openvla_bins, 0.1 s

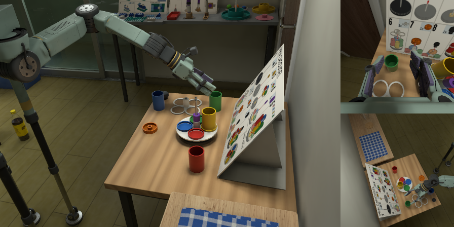R 145 -109 1109, 81 52 25, -10 56 -82, 65. Camera 662, -7 -83 -56

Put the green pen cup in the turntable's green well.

129 128 132 128 127 127 139
